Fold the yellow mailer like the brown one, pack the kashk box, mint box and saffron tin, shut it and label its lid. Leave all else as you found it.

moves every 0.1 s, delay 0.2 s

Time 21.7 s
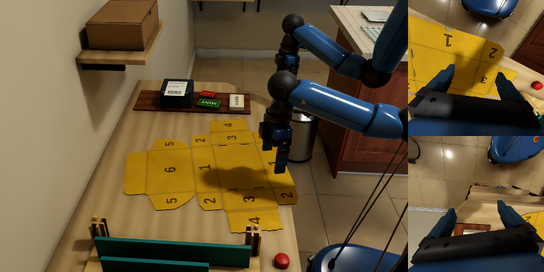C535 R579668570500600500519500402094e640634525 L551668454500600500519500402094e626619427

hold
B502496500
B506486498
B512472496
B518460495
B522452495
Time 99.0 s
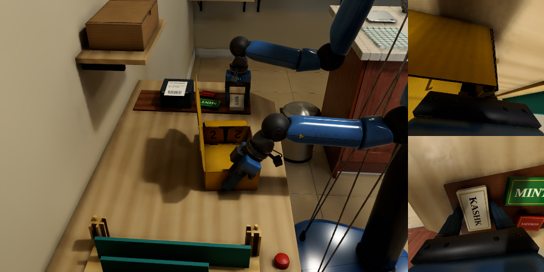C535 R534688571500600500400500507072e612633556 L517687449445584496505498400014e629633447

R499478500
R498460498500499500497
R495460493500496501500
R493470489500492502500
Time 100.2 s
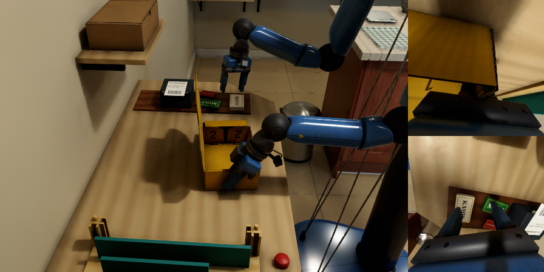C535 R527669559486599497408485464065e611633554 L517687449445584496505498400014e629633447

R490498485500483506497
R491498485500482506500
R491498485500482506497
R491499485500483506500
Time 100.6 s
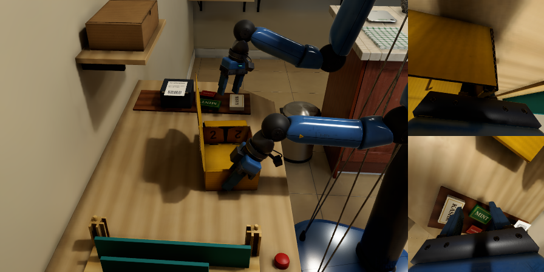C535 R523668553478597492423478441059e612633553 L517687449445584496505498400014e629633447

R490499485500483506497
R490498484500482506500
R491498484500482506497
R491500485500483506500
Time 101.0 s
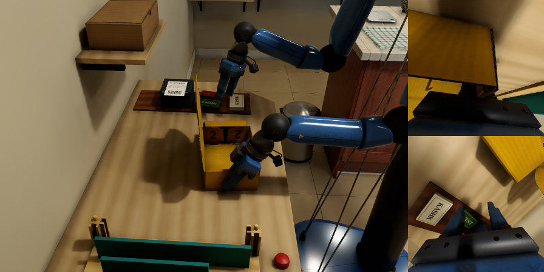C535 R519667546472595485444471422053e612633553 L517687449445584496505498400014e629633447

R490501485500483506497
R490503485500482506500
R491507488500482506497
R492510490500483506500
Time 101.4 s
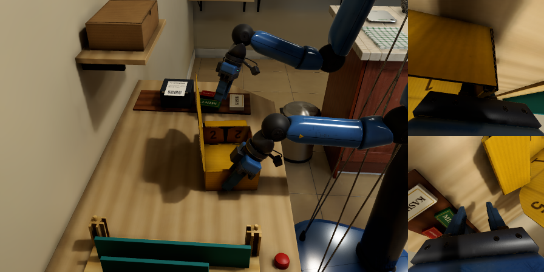C535 R515667539468592477470467410047e611633553 L517687449445584496505498400014e629633447

R493512492500483506497
R494512493500484505500
R496508496500490503497
hold
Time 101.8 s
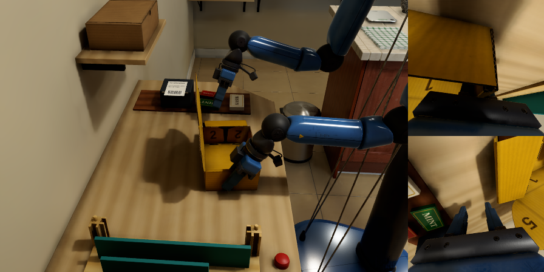C535 R512672535467589468499466406041e610633553 L517687449445584496505498400014e629633447

R499500500500500500497
hold
R499500499500501501500
R500500492497503506500
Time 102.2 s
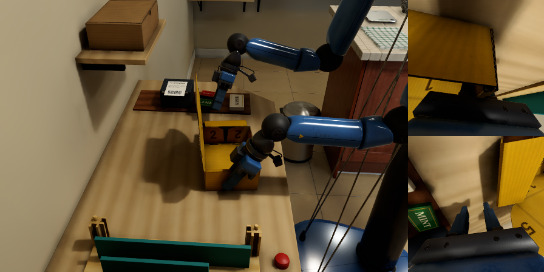C535 R512673535468588466505466406035e609633553 L517687449445584496505498400014e629633447

R502500484495505512500
R503500482494506514500
R502499480493506513500
R501501473493504508500
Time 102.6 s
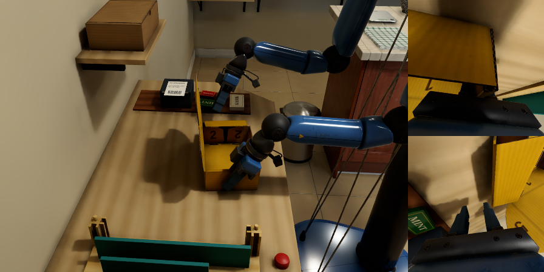C535 R512673530455582464504462408035e616634552 L517687449445584496505498400014e629633447

R501504468494501503500
R500504471
R500503478499500500503
R500499481500500500500
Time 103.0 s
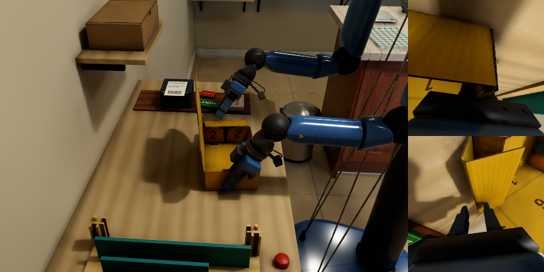C535 R513673518446573459504454411035e624635552 L517687449445584496505498400014e629633447

R500496480502500500507
R500495479505500500500
R500496479507500500508
R500500482508499500500
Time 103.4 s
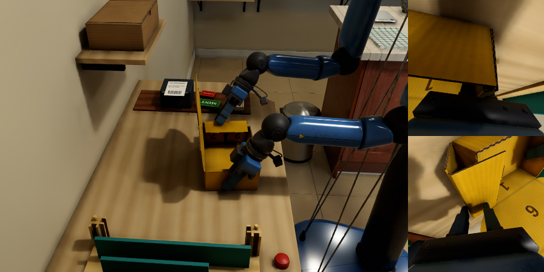C535 R514672509445574461504456410040e623635551 L517687449445584496505498400014e629633447

R499505486508499500497
R499512492508500500500
R499517496510500500491
R499519499511500500500
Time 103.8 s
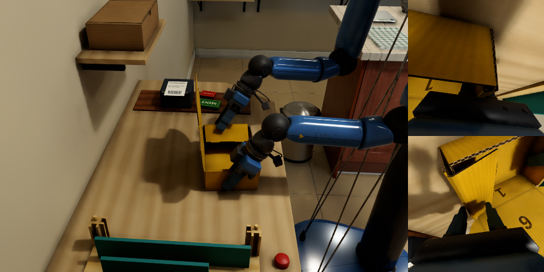C535 R514673503445578470505467406043e621635549 L517687449445584496505498400014e629633447

R500518500511500500490
R500518501512500500490
R499517501512500500500
R499515504511500500500
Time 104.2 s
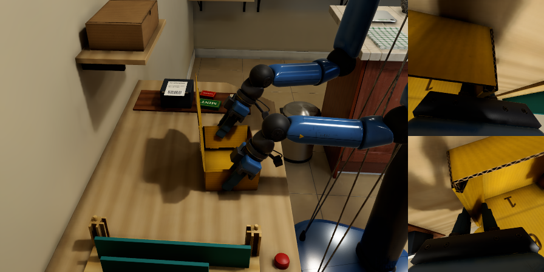C535 R514680503444581485504485401025e619634547 L518687449445584495505498400014e629633447

R499511506508500499500
R499506505505500499500
hold
hold
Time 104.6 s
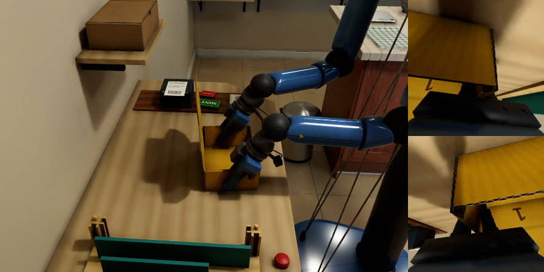C535 R514685505444583497504499400025e617634545 L518687449445584495505498400014e629633447

R499501500500500500475
hold
hold
hold
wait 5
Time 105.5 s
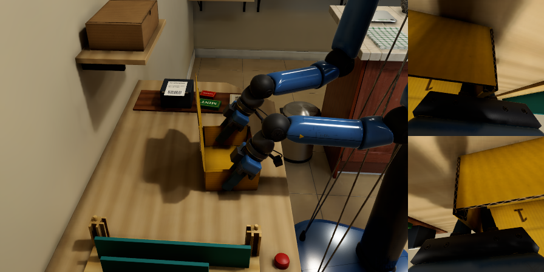C535 R514685505444583498504500400025e617634545 L518687449445584495505498400014e629633447

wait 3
R499505501502500500507
R499510501504500500500
R499514501505500500500
R499517502506500500500
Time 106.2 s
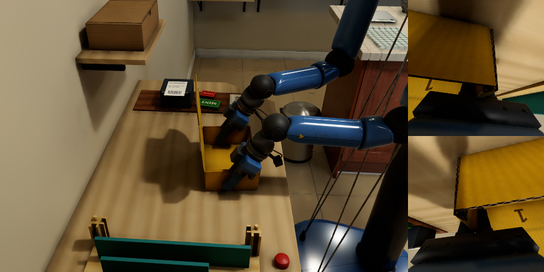C535 R514685505444583498504501400012e617634545 L518687449445584495505498400014e629633447

R499520502506500500507
R499522502506500499510
R499521502505500499508
hold
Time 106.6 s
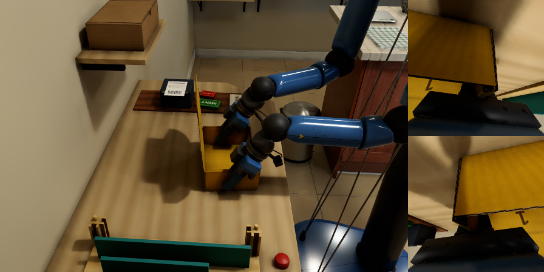C535 R514686506443582501504504400015e616633544 L518687449445584496505498400014e628633447

hold
hold
hold
hold
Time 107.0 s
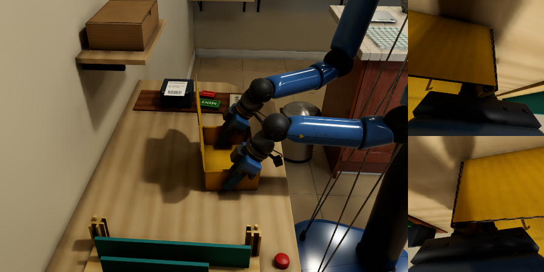C535 R514688506446584503505507400023e614633543 L518687449445584496505498400014e628633447

hold
R497505500500501503511 L498509499497500501500
R497495500498501503500 L498511499496500501500
R497486499496501504500 L498514500496500501500
R498481499496501503500 L497516499495500501509
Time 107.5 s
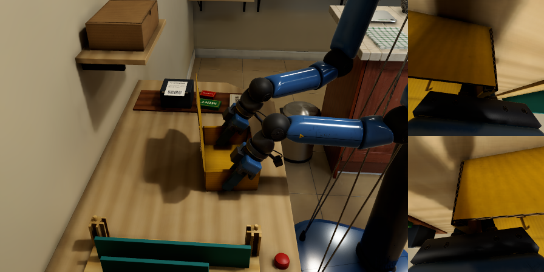C535 R514687505447584502506506400023e614633543 L518687449445584494505496400014e628633447

R498489500 L498517499
R496498500
hold
hold
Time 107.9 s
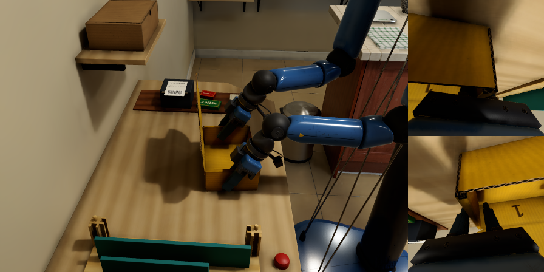C535 R515681505444583499504502400034e616634544 L518687448445583493504494400019e628633447

hold
hold
hold
hold
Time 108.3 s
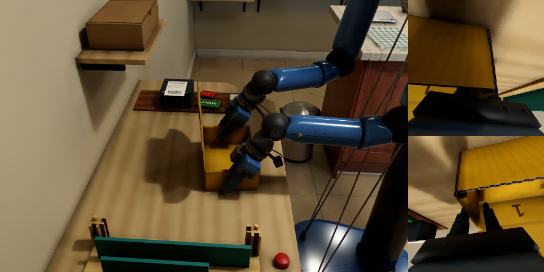C535 R515681505444583499504502400034e616634544 L518688448446584492503493400024e628633447

R495503501
R494504502
hold
hold
hold
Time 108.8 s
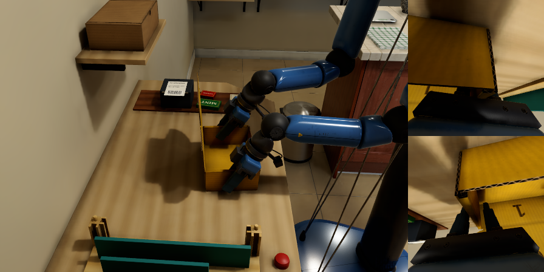C535 R514681506444583500504502400034e616634544 L518688448446584492503493400024e628633447

L496515501499498503513
R497502500
hold
hold
hold
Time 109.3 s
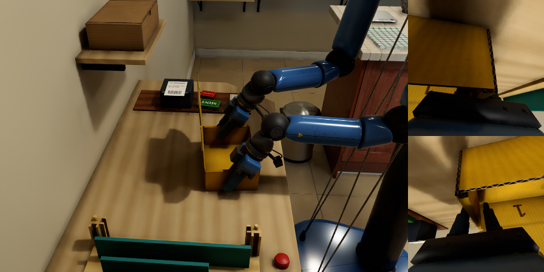C535 R514681506444583500504502400034e616634544 L518688449446584492503493400024e628633447

hold
R497493500 L497508501500498502500
R497472500 L496495502505498503500
R498461504499501499500 L496479501507498504504
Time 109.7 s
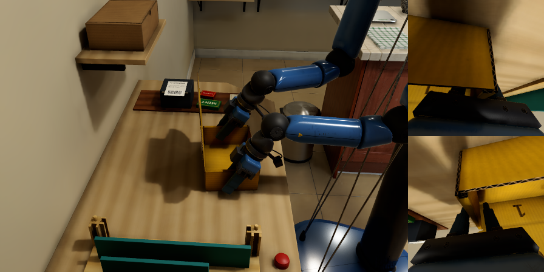C535 R514681506444583500504502400034e616634544 L518688449446584493503493400037e628633447

R502463512498505498500 L497466500
R507474519497510497500 L501462500
R508488523496514497500 L502463500
R508498525496516496500 L501469500
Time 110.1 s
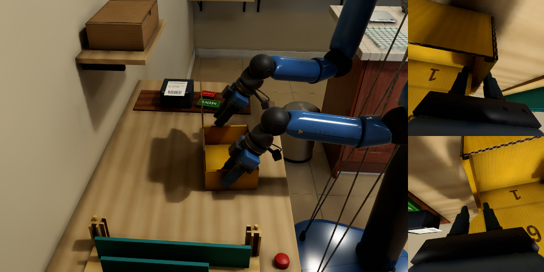C535 R513667508445584500501501400034e615634545 L516680449445584498504500400037e629633447

R507503526495517495500 L498477500
R506504525495517495500 L498486500
R506503525495517495500
R507502524495517495500
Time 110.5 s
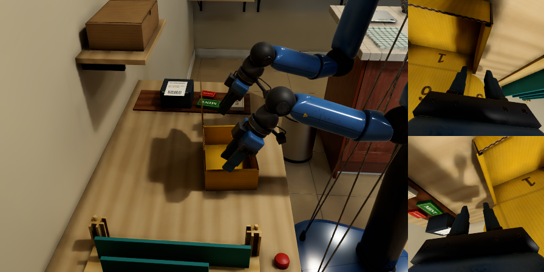C535 R517664519451587506478494403034e616634546 L517666449444583497505500400041e628633447

R508502524495517495500
R508502525495517496500
R508502525495517496500 L500500500
R508503524496517495500
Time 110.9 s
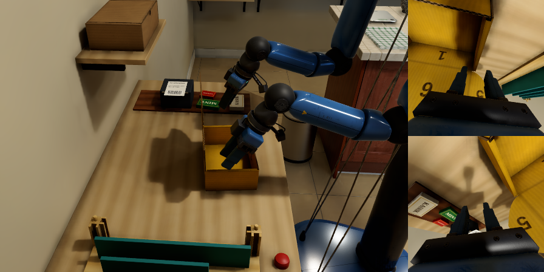C535 R520666530460591511452489413034e616634548 L517664449444583497505500400041e627633447

R507503524496517495500
R507502524495517495500
R508502524495517495500
R508502524495516495500
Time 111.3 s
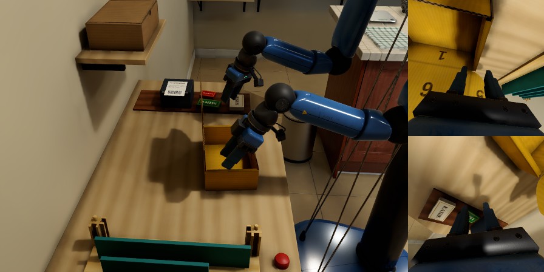C535 R523667541470594513430488429034e616634549 L517664449444583497505500400041e627633447

R508501523495516496500
R508502523495517496500
R507504523495517495500
R507507522495517495540
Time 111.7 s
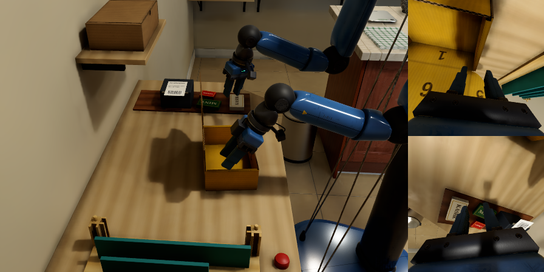C535 R527667551480597511414488451034e615634551 L517664449444583497505500400041e627633447

R507509521496517495540
R507512520495517495540
R507514519495517496540
R506514518495516496528
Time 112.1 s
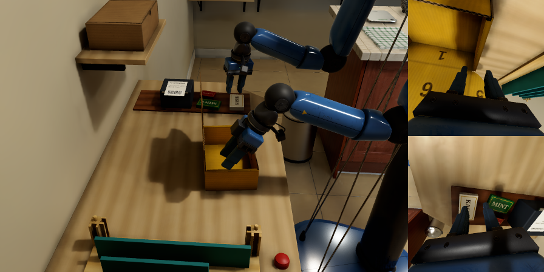C535 R530670561490599508403492476034e613633553 L517664449444583497505500400041e627633447

R506513517496515496500
R505511513497512496500
R502506506498506498500
hold
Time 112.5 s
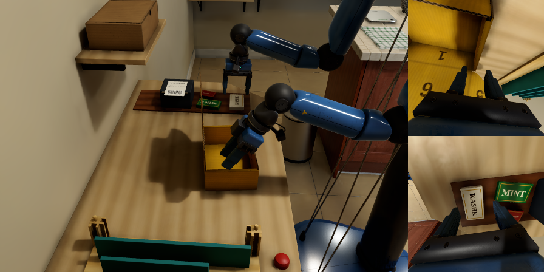C535 R533677570498600502400498501076e611633556 L517664449444583497505500400041e627633447

hold
hold
hold
hold
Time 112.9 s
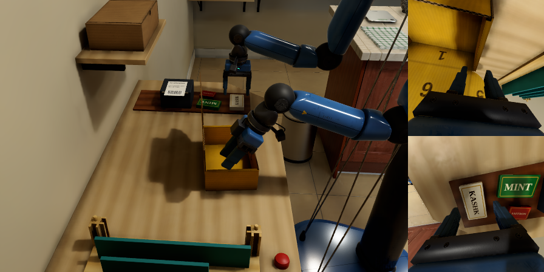C535 R533678571500600500400500507076e611633556 L517664449444583497505500400041e627633447

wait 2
R502499499 L501499500
R503498499
R502498499
R501499500
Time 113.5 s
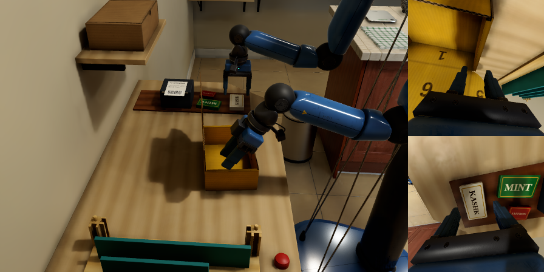C535 R533678571500600500400500507076e611633556 L517664449444583497505500400041e627633447

hold
hold
R501512500
R501523500
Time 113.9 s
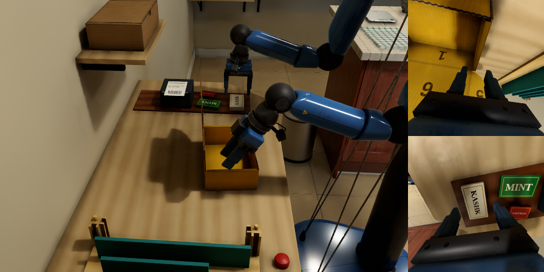C535 R534677571500600500400500507076e611633556 L517664449444583497505500400041e628633447

R501522500
R500515500
R500510500
R500506500
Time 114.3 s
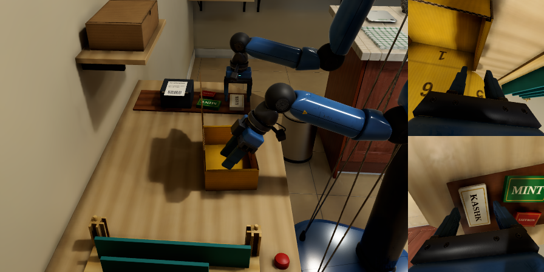C535 R534686571500600500400500507076e612633556 L517664449444583497505500400041e628633447

R500503500
hold
hold
R500499500500500500497
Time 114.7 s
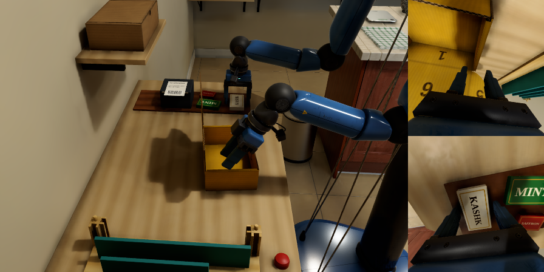C535 R534688571500600500400500507076e613633556 L517664449444583497505500400041e628633447

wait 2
R500500500500500500496
hold
R500500500500500500497
hold
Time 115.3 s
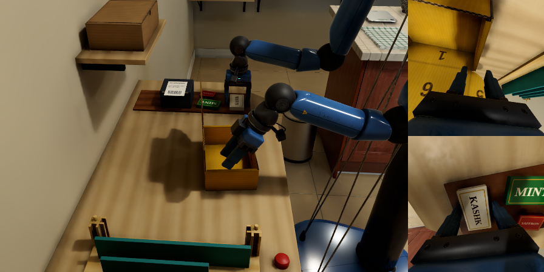C535 R534688571500600500400500507072e613633556 L517664449444583497505500400041e628633447

R500500500500500500497
hold
R501499500500500500497
hold
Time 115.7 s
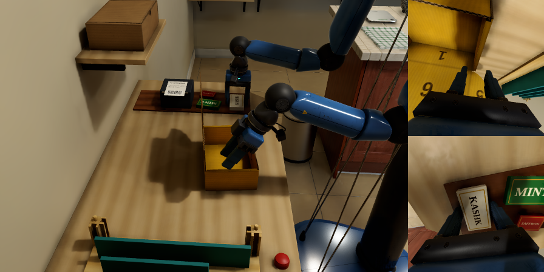C535 R534688571500600500400500507066e612633556 L517664449444583497505500400041e628633447

R500500500500500500497
hold
R500500500500500500497
hold
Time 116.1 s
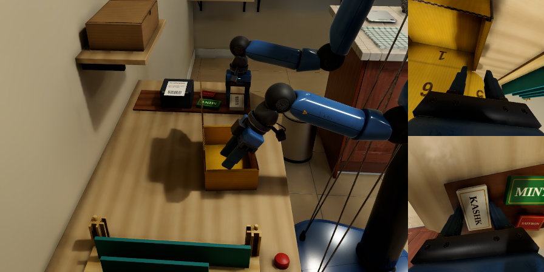C535 R534688571500600500400500507060e613633556 L517664449444583497505500400041e628633447

R500500500500500500497
hold
hold
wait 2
R500478496
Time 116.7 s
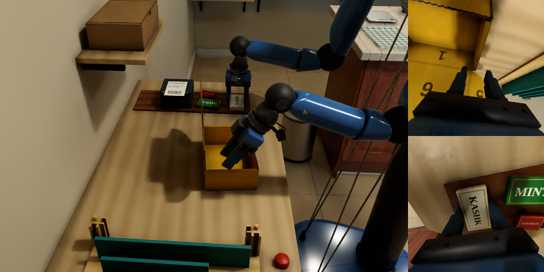C535 R534688571500600500400500507055e612633556 L517664449444583497505500400041e628633447

R499458490
R496455479
R495462468
R493477458500499500500
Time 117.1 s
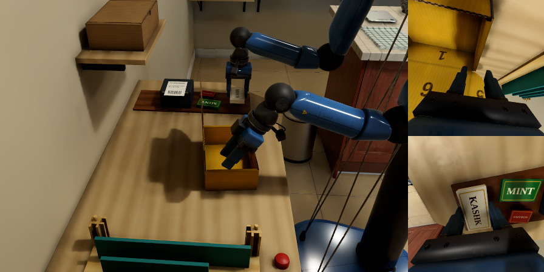C535 R534677568500600500400500507055e612633556 L517664449444583497505500400041e628633447

R492492451500498500500 L500500500
R491498448500498500500
R491499448500498500500
R492499448499498500500
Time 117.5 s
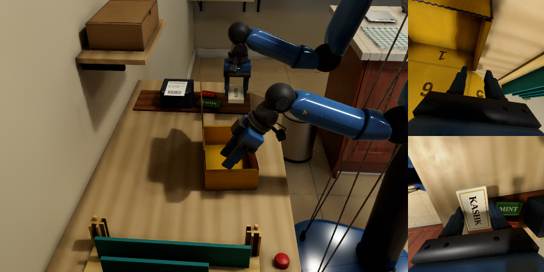C535 R530669548500600501400500505055e608632552 L517664449444583497505500400041e628633447

R492499448499498500500
R491499447
R491499447500498500500
R491499448
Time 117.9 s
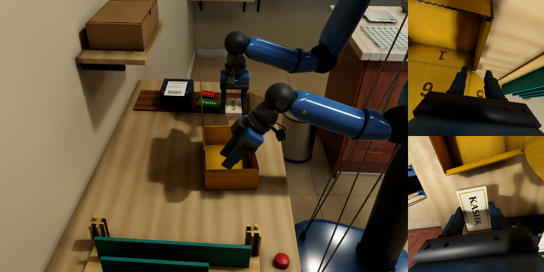C535 R527669525500600501400500502055e602630546 L517664449444583497505500400041e628633447

R491499448499498500500
R491499449
R492498451499498500500
R494498460
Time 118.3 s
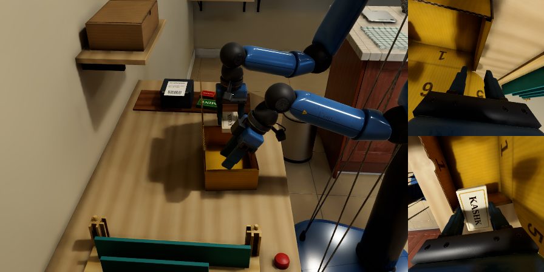C535 R523669501500600501400500499055e594626536 L517664449444583497505500400041e628633447

R495499469500499501500
R496499478
R497499483499499500500
R498499491
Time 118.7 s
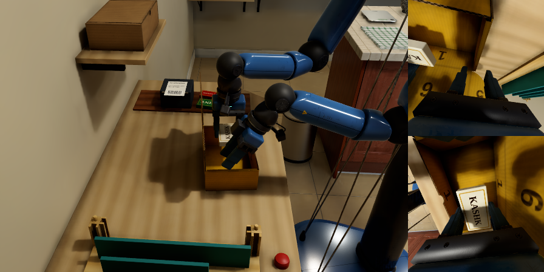C535 R520668485500600501400500497055e588620527 L517664449444583497505500400041e628633447

hold
hold
hold
hold
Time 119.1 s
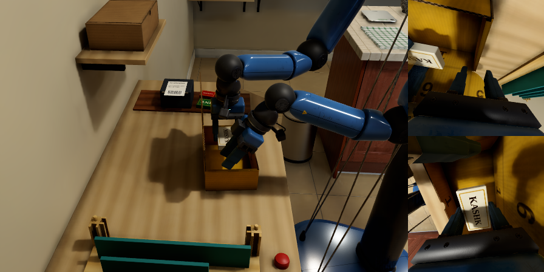C535 R519668481500600500400500496055e586618524 L517664449444583497505500400041e628633447

R501499500
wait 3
R500517500 L501499491
R500535500 L501499482
R501540500 L501500481500501500500
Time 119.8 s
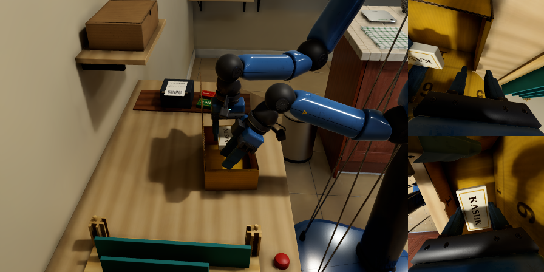C535 R519668481500600500400500496055e586618524 L517664449444583497505500400041e628633447

R500536500 L501500486
R500527500 L501500493
R500518501
R500509501 L500499500
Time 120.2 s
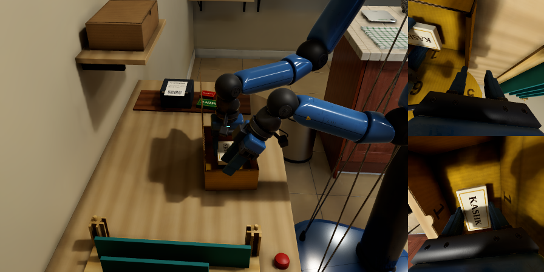C535 R519684481500600500400500496055e586618524 L517664442444583498504500400041e628633445

hold
hold
hold
R500500500500500500515
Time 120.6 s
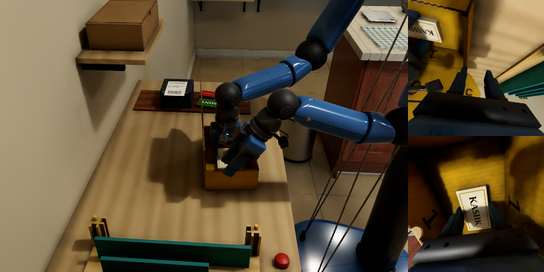C535 R519690482500600500400500496055e586618524 L517664442444583498504500400041e628633445

hold
hold
hold
hold
hold
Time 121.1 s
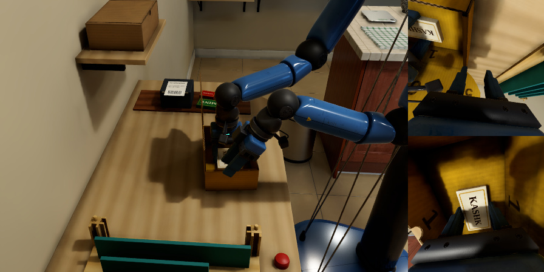C535 R519690482500600500400500496055e586618524 L517664441444583498504500400041e628633445

R501496500
R501477499
R500458501
R500452508500498500500
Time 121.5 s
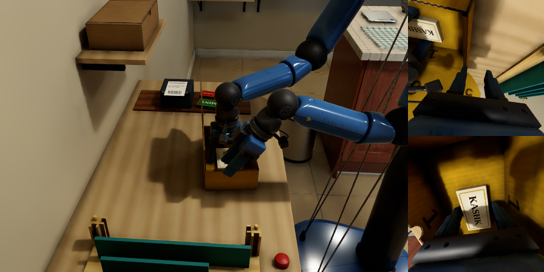C535 R519689482500600500400500496070e586618524 L517664442444583498504500400041e628633445

R501456518500496500500
R501472531501490500500
R500488541501484500500
R500497545500481499500
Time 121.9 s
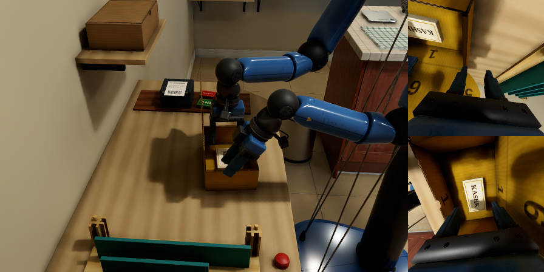C535 R519670485499600500400499493070e588620526 L517664441444583498504500400041e628633445

R500499546500481499500
R500500546501482500500
R500500545501482500500
R501500545500481500500
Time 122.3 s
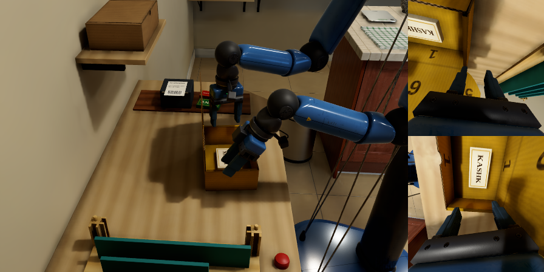C535 R519667504500600500406500467070e591624535 L517664442444583498504500400041e628633445

R500500545500481500497
R498500545501481500500
R495500545501481500496
R492501544501482500497
